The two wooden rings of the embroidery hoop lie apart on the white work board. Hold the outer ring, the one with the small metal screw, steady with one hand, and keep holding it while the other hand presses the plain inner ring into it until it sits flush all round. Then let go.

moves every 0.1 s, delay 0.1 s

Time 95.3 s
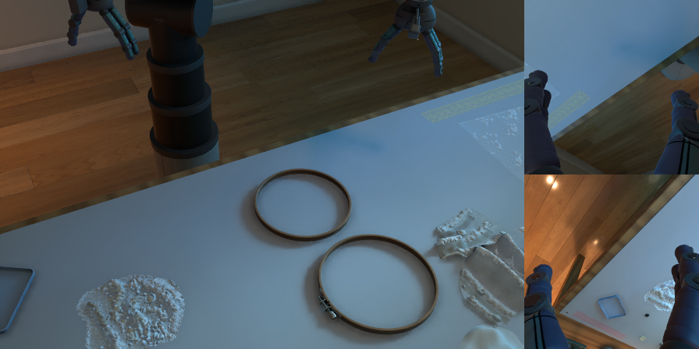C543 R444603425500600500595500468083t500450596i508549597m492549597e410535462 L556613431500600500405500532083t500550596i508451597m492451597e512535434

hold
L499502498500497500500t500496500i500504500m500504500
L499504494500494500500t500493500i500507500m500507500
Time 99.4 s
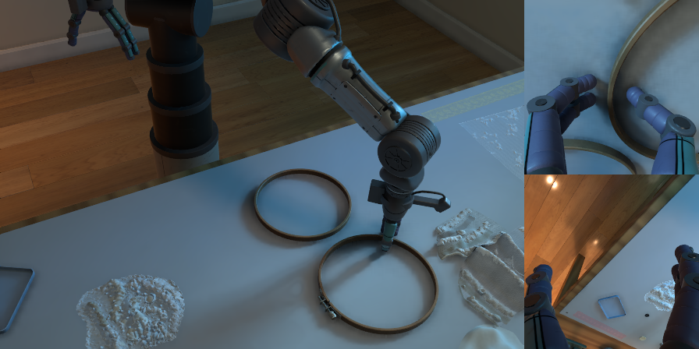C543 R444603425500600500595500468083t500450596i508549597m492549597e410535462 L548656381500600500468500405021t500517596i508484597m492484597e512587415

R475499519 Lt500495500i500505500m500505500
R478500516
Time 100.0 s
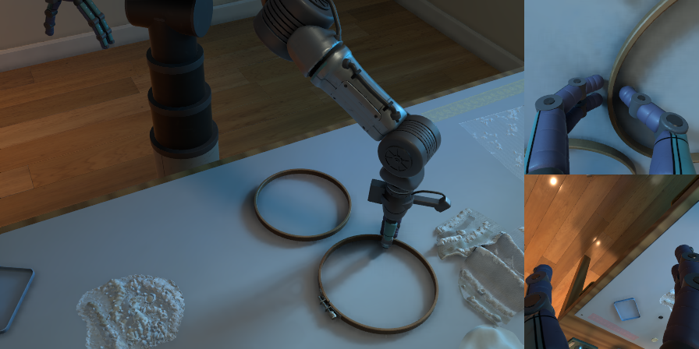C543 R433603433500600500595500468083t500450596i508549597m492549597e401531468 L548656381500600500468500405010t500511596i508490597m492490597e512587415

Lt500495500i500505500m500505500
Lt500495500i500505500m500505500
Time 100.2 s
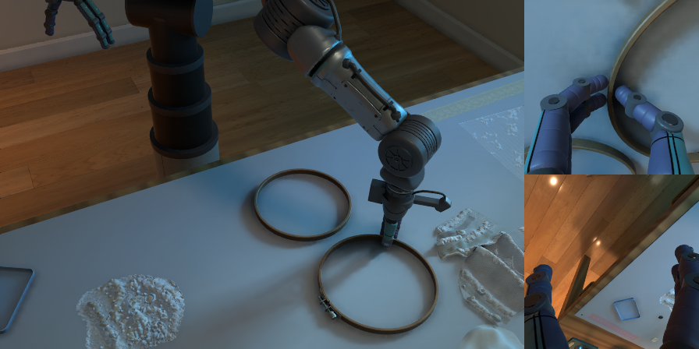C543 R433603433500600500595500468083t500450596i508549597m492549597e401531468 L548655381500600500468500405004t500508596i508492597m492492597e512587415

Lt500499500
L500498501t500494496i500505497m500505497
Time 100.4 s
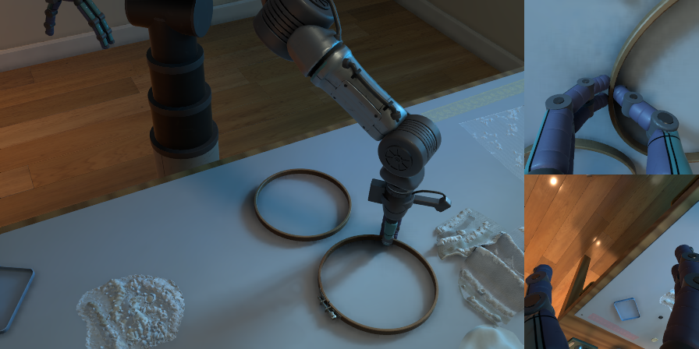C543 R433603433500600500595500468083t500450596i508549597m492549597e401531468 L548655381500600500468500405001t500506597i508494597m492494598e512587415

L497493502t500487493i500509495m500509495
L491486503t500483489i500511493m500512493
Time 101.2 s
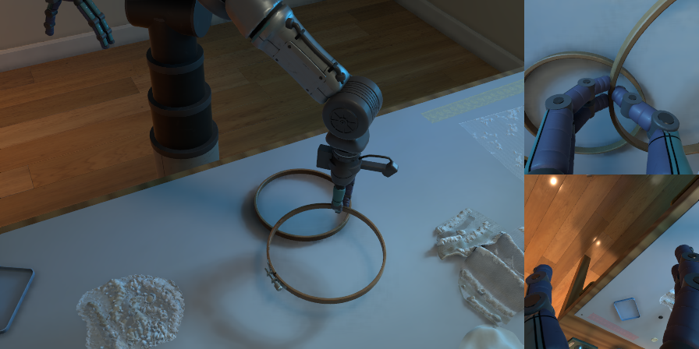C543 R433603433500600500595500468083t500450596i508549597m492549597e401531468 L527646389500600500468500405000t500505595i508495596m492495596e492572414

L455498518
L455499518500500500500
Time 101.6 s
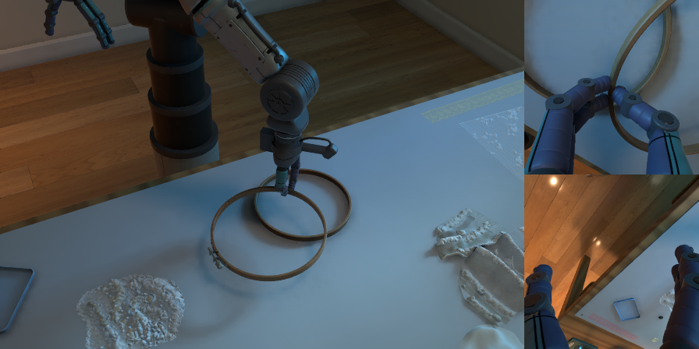C543 R433603433500600500595500468083t500450596i508549597m492549597e401531468 L508645397500600499468499405000t500505595i508495596m492495596e475566420

L455506518e489481513
L456508518e492485511
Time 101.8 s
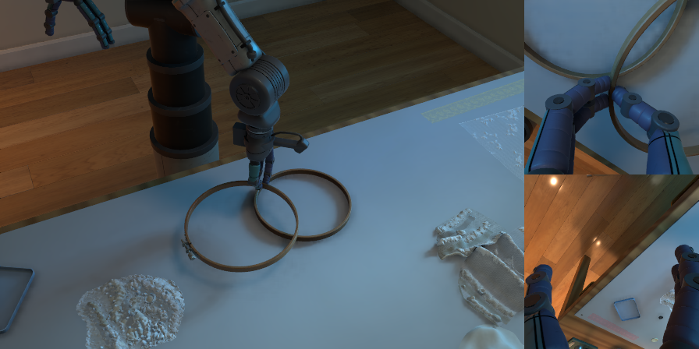C543 R433603433500600500595500468083t500450596i508549597m492549597e401531468 L498646400500600499468499405000t500505595i508495596m492495596e471562423

L460511516e495491507
L465514514499500501500e497498503
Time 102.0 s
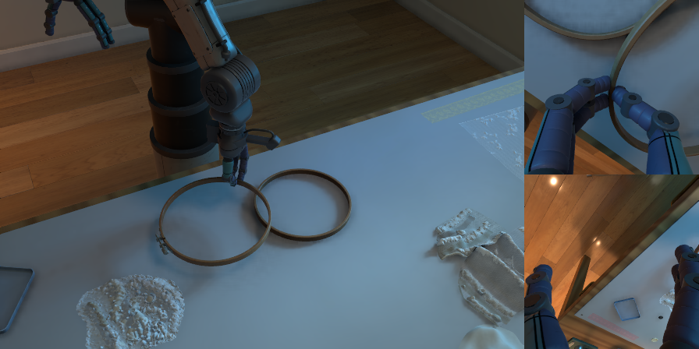C543 R433603433500600500595500468083t500450596i508549597m492549597e401531468 L489648404500600499468499405000t500505595i508495596m492495596e469558426

L476515509e502503497
L488514505e507505493
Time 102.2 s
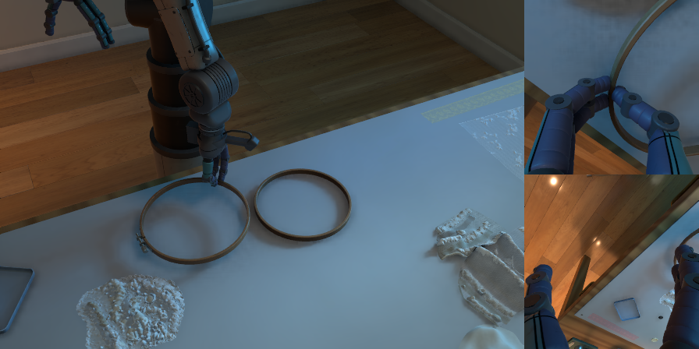C543 R433603433500600500595500468083t500450596i508549597m492549597e401531468 L482651407499600498468498405000t500505595i508495596m492495596e469558427

L495510502e508505493
L499506500t500488494i500509496m500509496e508503494
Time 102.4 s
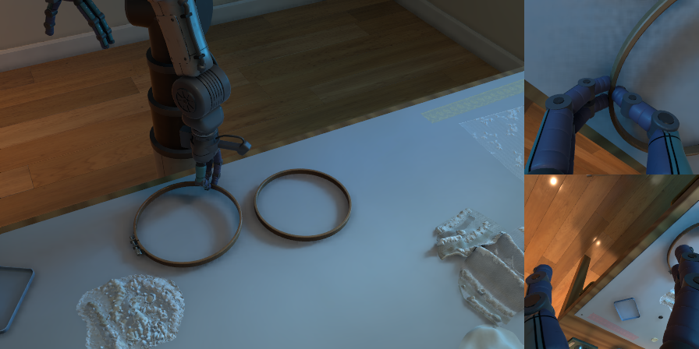C543 R433603433500600500595500468083t500450596i508549597m492549597e401531468 L480654407499600498468498405000t500505595i508495596m492495596e470559425

L500503500t500496498i500503499m500503499e506502496
Lt500501500i500499500m500499500
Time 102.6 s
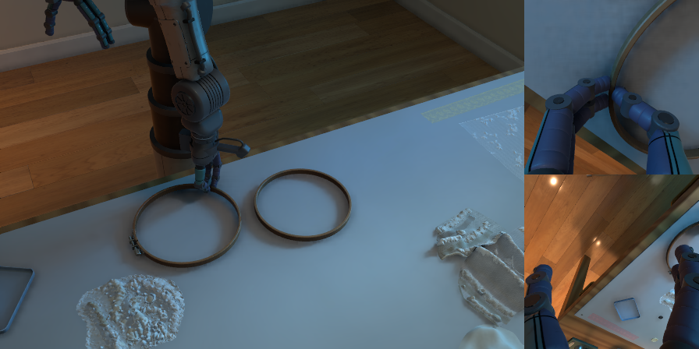C543 R433603433500600500595500468083t500450596i508549597m492549597e401531468 L480655407499600498468498405000t500505596i508495596m492495596e472559424

hold
Lt500501500i500499500m500499500
Lm500499500
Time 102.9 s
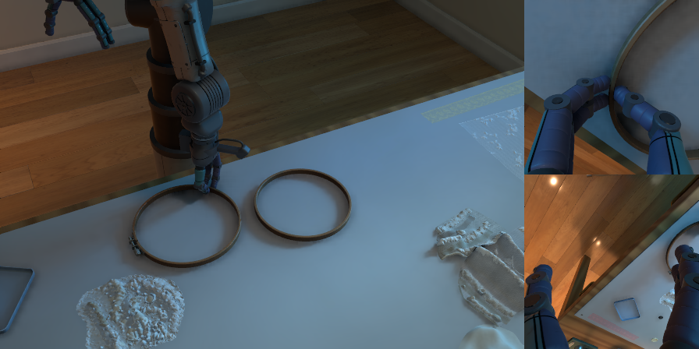C543 R433603433500600500595500468083t500450596i508549597m492549597e401531468 L480655407499600498468498405003t500507596i508493597m492493597e472560424

Lt500503500i500497500m500497500
Lt500507500i500494500m500493500
Lt500508500i500492500m500492500
Li500493500m500493500
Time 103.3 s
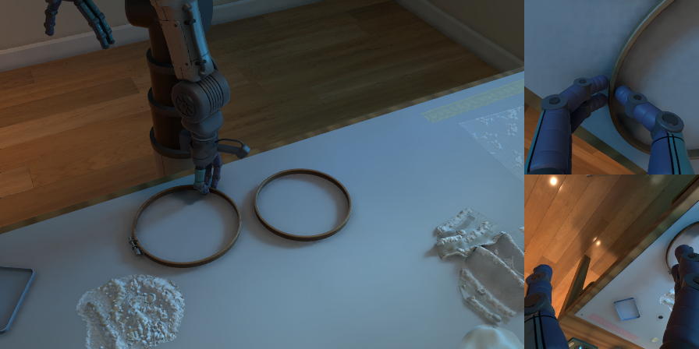C543 R433603433500600500595500468083t500450596i508549597m492549597e401531468 L480655407499600498468498405007t500510596i508492597m492491597e472560424

Lt500504500
hold
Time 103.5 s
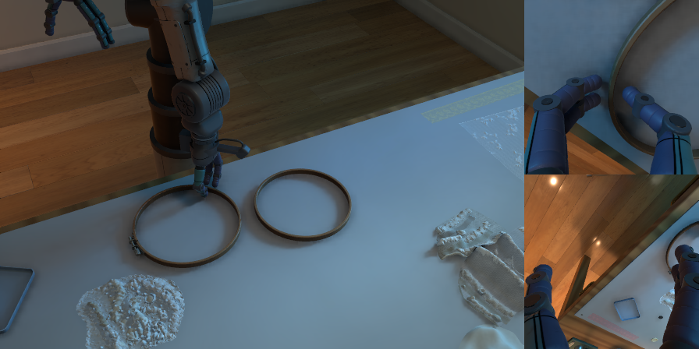C543 R433603433500600500595500468083t500450596i508549597m492549597e401531468 L480655407499600498468498405017t500514596i508487597m492487597e472560424

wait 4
L500499500
L500496500
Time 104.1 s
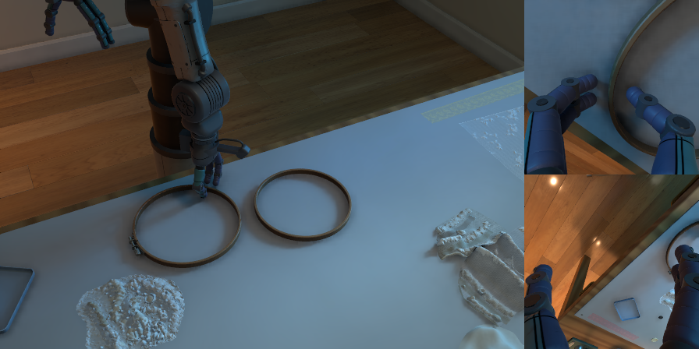C543 R433603433500600500595500468083t500450596i508549597m492549597e401531468 L480655407499600498468498405021t500516596i508485597m492484597e472560424

L500492500
L500486500e498488506
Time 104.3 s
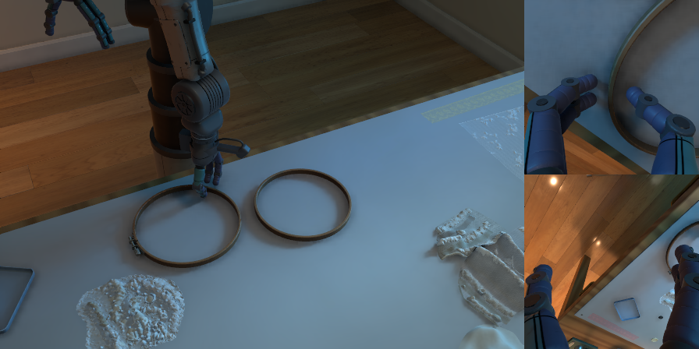C543 R433603433500600500595500468083t500450596i508549597m492549597e401531468 L480655407499600498468498405021t500516596i508485597m492484597e472559424

L500482500e500485507
L500488501e500490505
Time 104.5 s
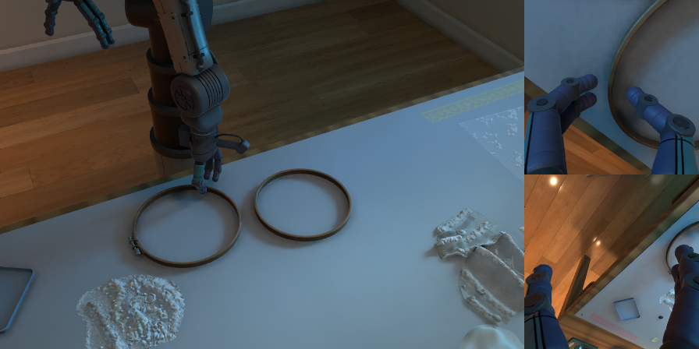C543 R433603433500600500595500468083t500450596i508549597m492549597e401531468 L480652407499600498468498405021t500516596i508485597m492484597e471557425

L500496501e500497502
hold
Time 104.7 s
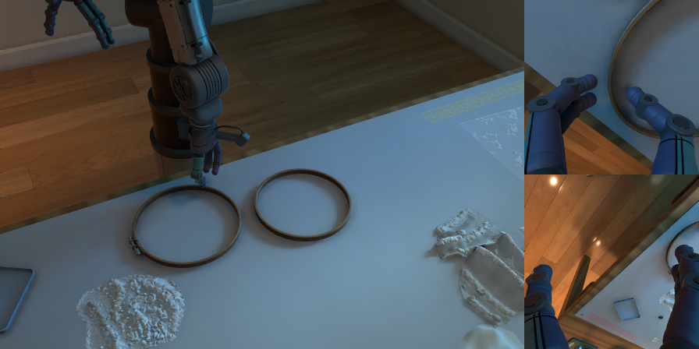C543 R433603433500600500595500468083t500450596i508549597m492549597e401531468 L480649407499600498468498405021t500516596i508485597m492484597e471554426

hold
R503503497499497499500t500502500i500499500m500499500 L505493499500501500500
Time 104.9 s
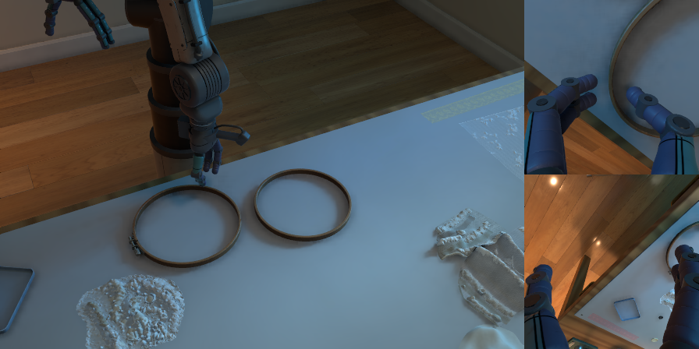C543 R433603433500600500595500468083t500450596i508549597m492549597e401531468 L480649407499600498468498405021t500516596i508485597m492484597e471554427

R506509494498494499500t500505500i500495500m500495500 L510487499500503500500
R511515491497490499500t500508500i500492500m500492500 L514488498500508500500
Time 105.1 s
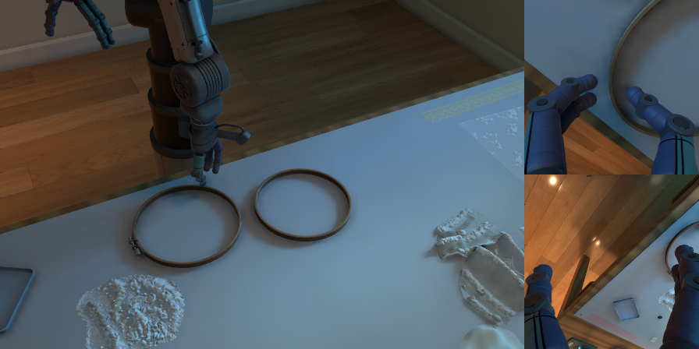C543 R433604433500600499595499470083t500450596i508549597m492549597e401532468 L481648407499600498467498405021t500516596i508485597m492484597e472553427

R515519488496487498500t500510500i500490500m500490500 L516491498500514499500
R517522485495485498500t500510500i500489500m500489500 L519493497500518499500
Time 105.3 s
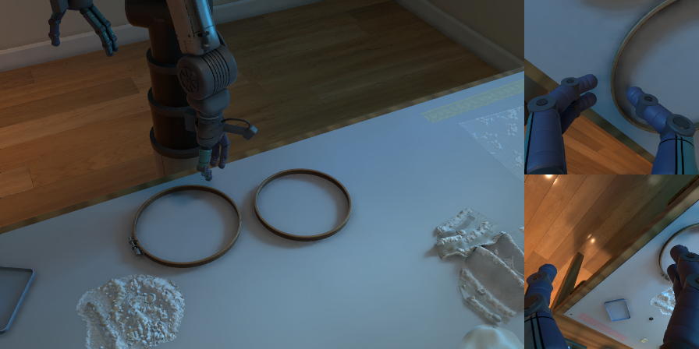C543 R436607431501600497597498476078t500455596i508544597m492544597e403533465 L484645407499600498463498407021t500516596i508485597m492484597e474551427

R518523484494485498500t500509500i500489500m500489500 L522494497500519500500
R518523484494485498500t500507500i500496500m500496500 L525496497500518500500
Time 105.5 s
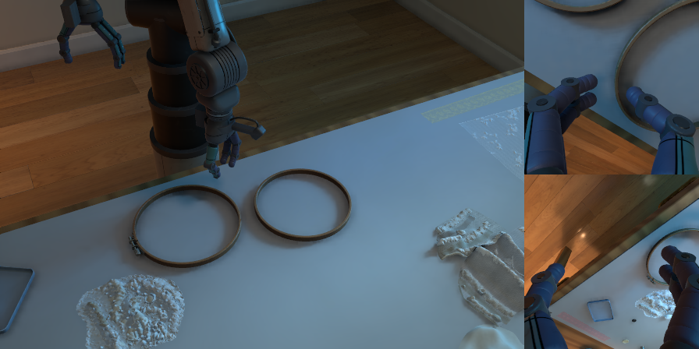C543 R439611428503600494599496487066t500461596i508538597m492538597e405536461 L487644406500600498451499413021t500516596i508485597m492484597e477550426

R518522484494485498500t500505500i500496500m500496500 L527497497500518499500
R518522484494485499500t500498500i500499500m500499500 L528497496500519499500
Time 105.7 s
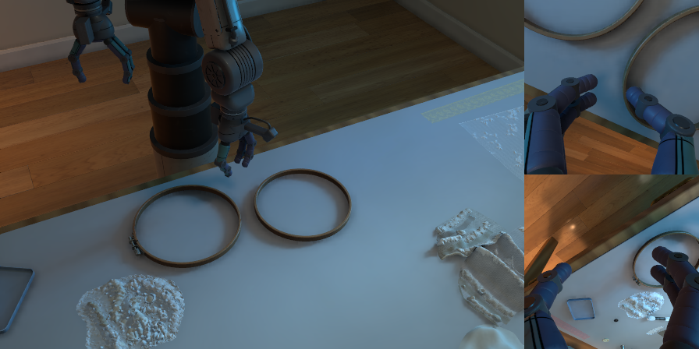C543 R443617424506599490600494499056t500466596i508533597m492533597e408540458 L493643406499600499439498421021t500516596i508485597m492484597e483548425

R518523484494485500500t500502501i500493500m500493500 L529498496500519500500
R518523484493485500500t500498500i500499500m500499500 L530499496501518500500
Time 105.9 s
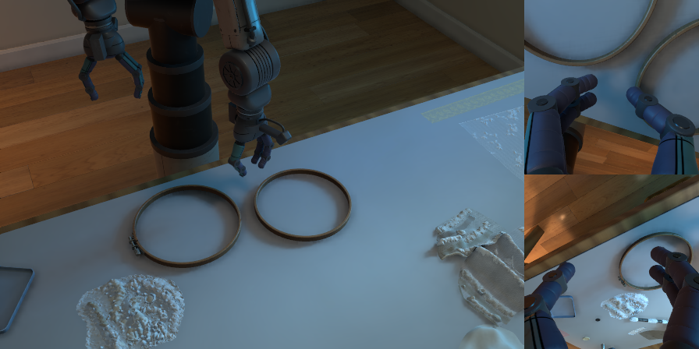C543 R447621420508599487599493511054t500467597i508532597m492532597e411544454 L499642405500600499428499430021t500516596i508485597m492484597e488548424

R518522485493485499500t500502499i500499499m500499499 L531500495501518499500
R517522485493485500500t500504499i500498499m500498499e507526487 L532501495500519499500
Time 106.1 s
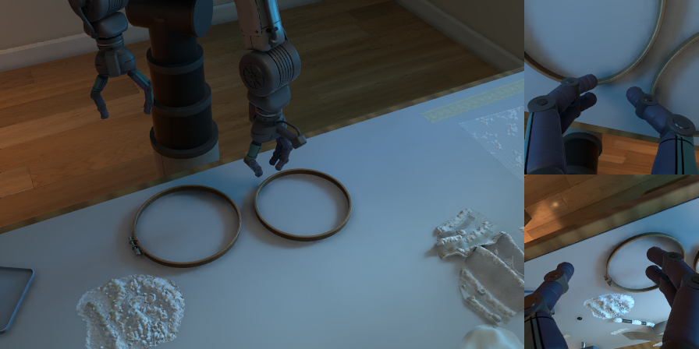C543 R451626417510598483597494522051t500467597i508529597m492529597e415548452 L505642404499600499420499441021t500516596i508485597m492484597e494548423

R516523486493485500500t500512499i500492499m500492499e502530486 L532502496500519500500
R515523487493485500500t500501500i500501500m500501500e502532487 L530502496500518500500
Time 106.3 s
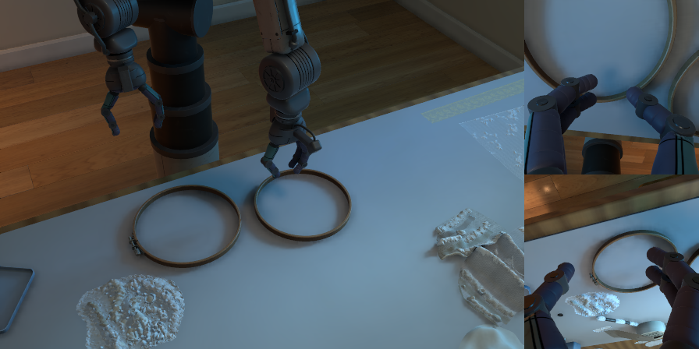C543 R455631414512597479594495533050t500468596i508529597m492529597e417554449 L512642403500600500412500453021t500516596i508485597m492484597e499549422

R514523488493485501500e503531490 L529503496500518500500
R513522489493487501500e503529493 L528504496500519500500
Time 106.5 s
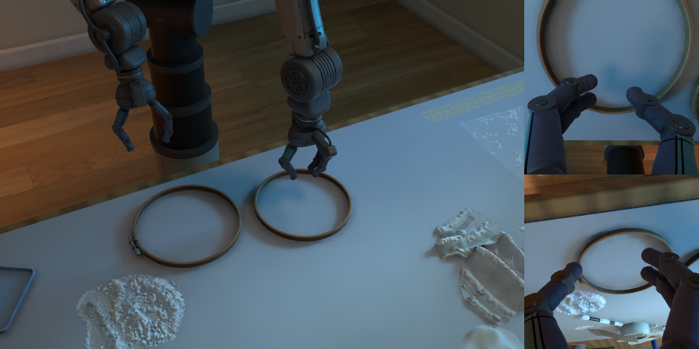C543 R459636411515596476590497544040t500474596i508526596m492526596e417560446 L519643402500600500406500465021t500516596i508485597m492484597e505549421

R511521490494489501500e504527495 L526505496500519500500
R508518492497493501500e503526496 L523505497500517499500
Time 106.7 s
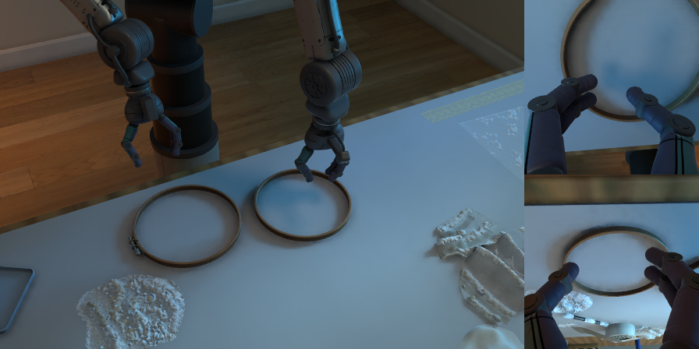C543 R462641408517595473585500553048t500470596i508529597m492529597e418567444 L525644401500600500402500479021t500516596i508485597m492484597e510551421

R506515495e501522498 L519506498500515499500
R503508498e500513499 L517507498500510500500
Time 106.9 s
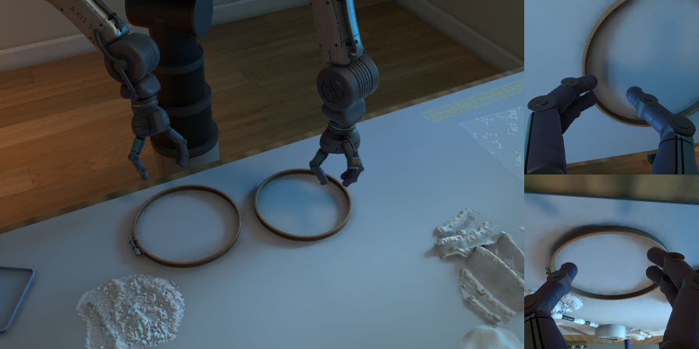C543 R464646406518594471581502558049t500469596i508530597m492530597e418573444 L530645400500600500400500492021t500516596i508485597m492484597e514553421

R501502499 L515506498
R500500500 L509504499
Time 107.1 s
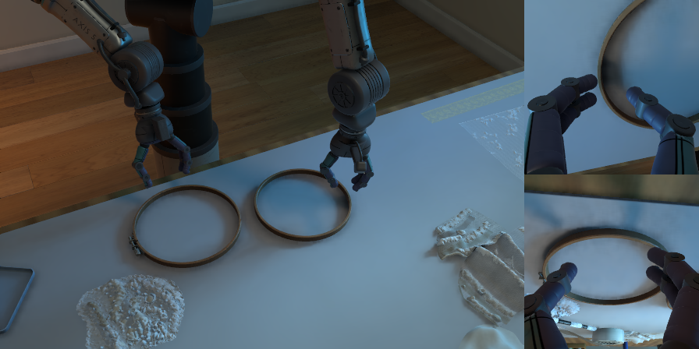C543 R464648406518594471581503558050t500469596i508530597m492530597e418576443 L534646400500600500400500501021t500516596i508485597m492484597e517555421

hold
hold
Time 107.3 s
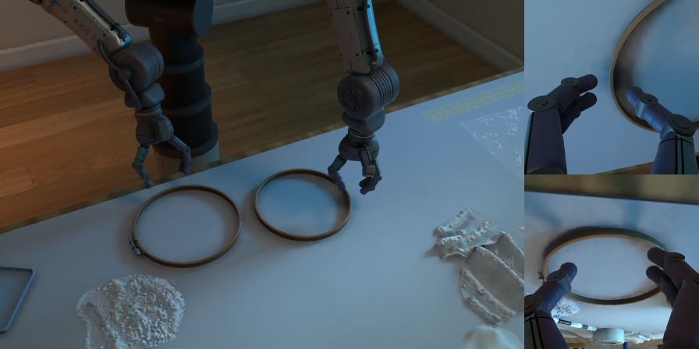C543 R464648405518594471581503558050t500469596i508530597m492530597e418576443 L536647400500600500400500501021t500516596i508485597m492484597e519556421

hold
hold
R500504500 L500505500
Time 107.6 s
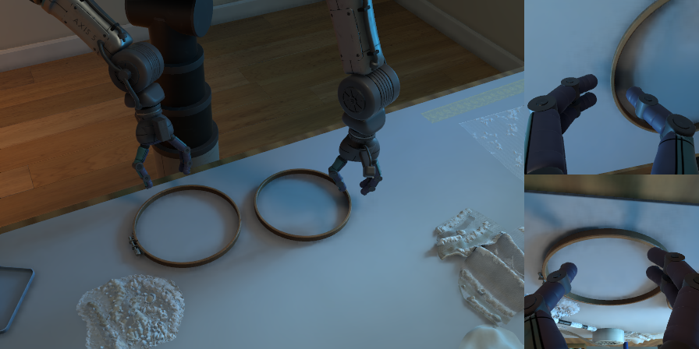C543 R464648406518594471581503558050t500469596i508530597m492530597e418576443 L536648400500600500400500501021t500516596i508485597m492484597e519556421

R500509501e499508500 L499510501
R500511501e498511499 L499513501
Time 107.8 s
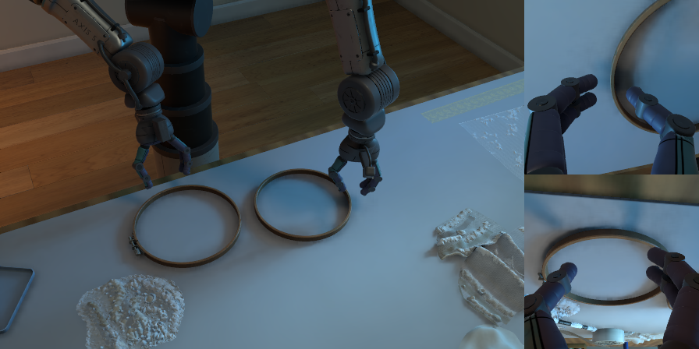C543 R464648406518594471581503558050t500469596i508530597m492530597e419577443 L536648400500600500400500501021t500516596i508485597m492484597e519557421

R499510501e498512500 L500513501e502507499
R499507500e497510500 L500510500
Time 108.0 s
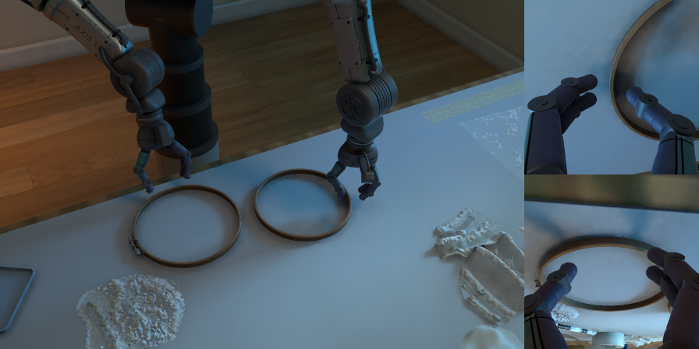C543 R464651406518594471581502558050t500469596i508530597m492530597e418579443 L536651400500600500400500501021t500516596i508485597m492484597e519559420

R500505500e498509500 L500508500t500498500i500502500m500502500
R500504500e499507500 L500506501t500495500i500505500m500505500
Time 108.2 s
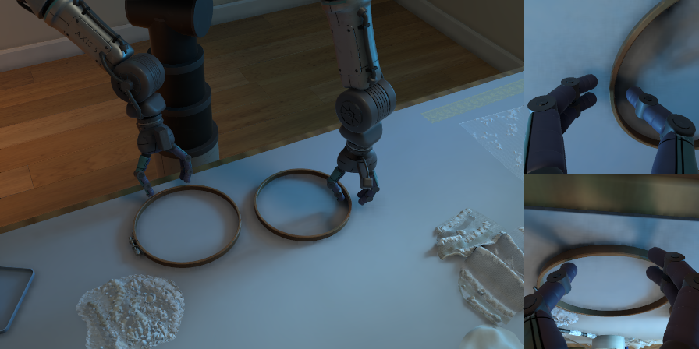C543 R464653406518594471581503558050t500469596i508530597m492530597e418581443 L536654400500600500400500501021t500516596i508485597m492484597e520561420

R500503500e498504501 L500503501t500495500
R500502501e498505500 Lt500495500i500505500m500505500
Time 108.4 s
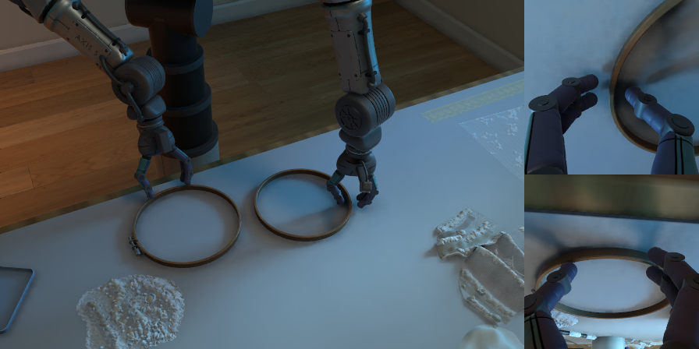C543 R464654406518594471581503558050t500469596i508530597m492530597e417583443 L536655400500600500400500501018t500515596i508486597m492486597e520562420

R500502500e498506500 L500500500t500495500i500505500m500505500
Re499505500 Lt500495500i500505500m500505500
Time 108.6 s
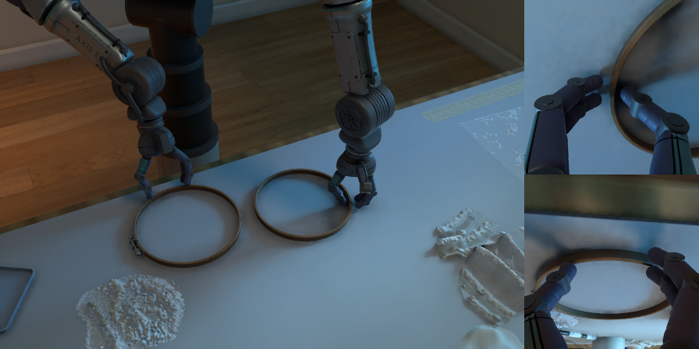C543 R464654406518594471581503558050t500468596i508530597m492530597e417584443 L536655400500600500400500501012t500512596i508489597m492489597e520563420

Rt500501500 Lt500495500i500505500m500505500
Lt500495500i500505500m500505500
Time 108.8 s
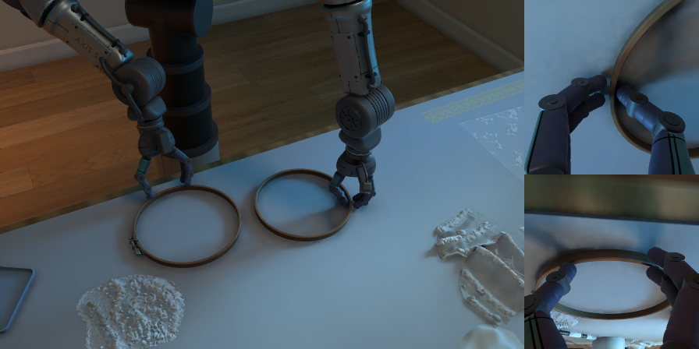C543 R464654406517594471581503558050t500469596i508530597m492530596e417584443 L536655400500600500400500501006t500509596i508492597m492491597e520563420

Lt500495500i500505500m500505500
Rm500500501 Lt500497499i500503499m500503499
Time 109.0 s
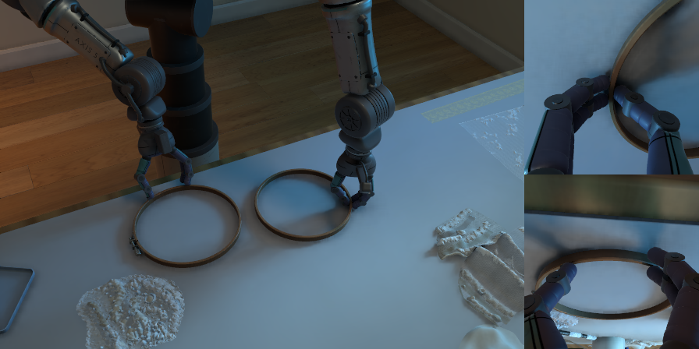C543 R464654406518594471581503558050t500469596i508530597m492531596e417584443 L536655400500600500400500501001t500507597i508494597m492494597e520563419

L499499500t500491494i500507496m500507496
L497492499t500485490i500511493m500511493
L492484497t500484489i500512493m500512493
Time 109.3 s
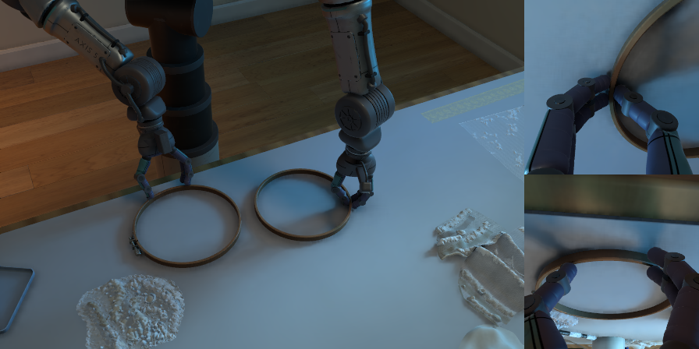C543 R464654406518594471581503558050t500469596i508530597m492531597e416584443 L536655400500600500400500501000t500506597i508495597m492495597e520563420

L479478492498500499500t500484491
L467477487497500499500m500511495
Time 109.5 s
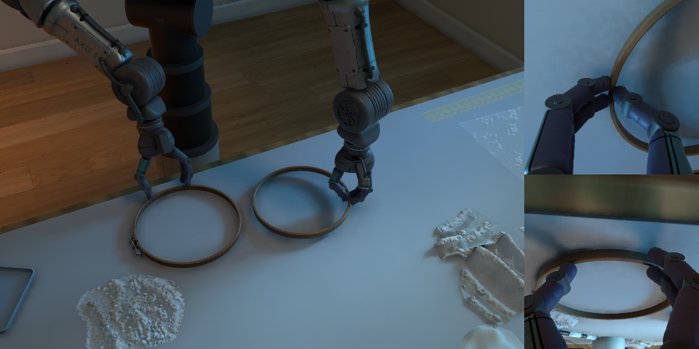C543 R464654406518594471581503558050t500469596i508530597m492530597e416584443 L535652400500600500400500501000t500505595i508495596m492495596e518560420

L459481485496500499500
L454487484496500498500
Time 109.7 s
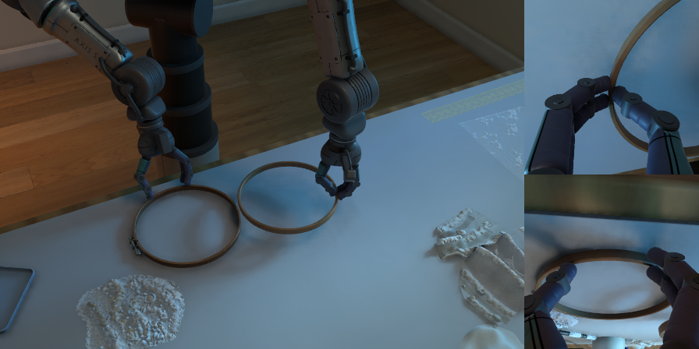C543 R464654406518594471581502558050t500469596i508530597m492530597e416584443 L528647397501600497400501501000t500505595i508495596m492495596e512555420

L452492483496500498500
L452496484496499499500
